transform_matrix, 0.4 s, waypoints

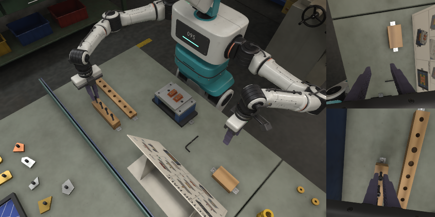R 601 -201 98, 1 1 -100, -100 -1 -1, 12. L 330 418 191, 0 0 -100, 100 0 0, 53. Base. Camera 820 542 983, -39 -42 -82, -74 67 1
right matrix: 0.007 -1.000 0.009 0.601 -1.000 -0.006 0.010 -0.201 -0.010 -0.009 -1.000 0.098; gripper: 0.012
left matrix: -0.003 1.000 0.002 0.330 1.000 0.003 0.001 0.418 0.001 0.002 -1.000 0.191; gripper: 0.053
base: 0.000 0.000 0.000

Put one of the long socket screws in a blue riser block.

right matrix: 0.007 -1.000 0.009 0.596 -1.000 -0.007 0.010 -0.198 -0.010 -0.009 -1.000 0.162; gripper: 0.000
left matrix: -0.004 1.000 0.003 0.330 1.000 0.004 0.001 0.418 0.001 0.003 -1.000 0.191
